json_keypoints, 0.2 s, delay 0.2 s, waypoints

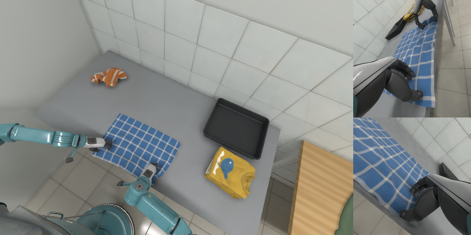R 496 -160 794, 0 0 -100, 100 0 0, 55, tips 16 11 124, 21 84 125, 4 79 124. L 493 139 795, 0 0 -100, -71 71 0, 44, tips 15 -18 124, 21 -76 125, 4 -76 125. Base. Camera 406 -290 1692, 45 15 -88, 45 -89 7
{"right": {"points": [496.1, -160.3, 914.4, 458.8, -160.1, 794.4, 533.7, -160.2, 794.4], "thumb": [16.1, 11.4, 123.8], "index": [21.0, 84.0, 125.1], "middle": [4.3, 78.6, 124.5]}, "left": {"points": [493.2, 138.4, 915.1, 470.4, 161.4, 795.2, 515.3, 116.3, 794.9], "thumb": [15.2, -17.7, 124.3], "index": [20.8, -76.5, 125.4], "middle": [4.2, -76.2, 125.0]}, "base": [0.0, 0.0, 0.000]}

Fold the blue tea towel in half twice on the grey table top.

{"right": {"points": [492.8, -164.7, 910.6, 468.2, -164.6, 790.7, 516.1, -164.7, 790.4], "thumb": [16.0, 27.9, 122.9], "index": [21.0, 74.3, 124.6], "middle": [4.3, 69.8, 124.3]}, "left": {"points": [489.4, 137.9, 911.3, 465.4, 162.1, 792.0, 510.0, 117.3, 790.7], "thumb": [15.3, -17.1, 124.4], "index": [21.6, -75.2, 125.8], "middle": [4.3, -76.3, 125.2]}, "base": [0.1, 0.0, 0.000]}
